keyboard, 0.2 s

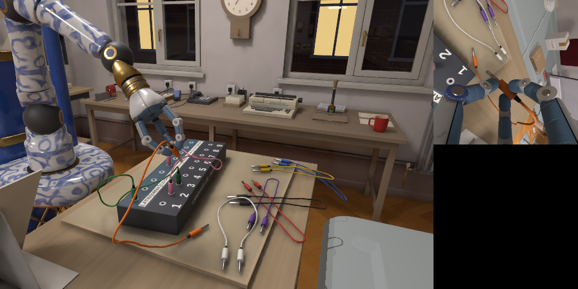R -98 243 603, 54 74 -40, 4 -50 -86, 16, tips 0 -20 147, 13 6 146, -12 5 146. Base. Camera 478, 0 36 93, 100 -1 0

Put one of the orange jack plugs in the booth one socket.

> a21 f3 w17 k14 q5 j5 x15
